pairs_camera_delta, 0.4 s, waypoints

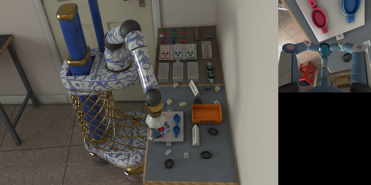R 88 205 1581, 10 74 67, 52 53 -67, 30, tips 0 -23 132, 20 11 133, -19 11 133. Base. Camera 2035, -11 -74 -67

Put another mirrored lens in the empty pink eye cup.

position x=+13 y=-33 z=+42 rotation rx=+1.3 ry=+4.8 rz=+4.4 grip=-15 thumb thumb_x=+0 thumb_y=+5 thumb_z=-3 index index_x=-8 index_y=-4 index_z=-4 middle middle_x=+8 middle_y=-4 middle_z=-5 | base forward=+0 left=+0 turn_left=+0.0
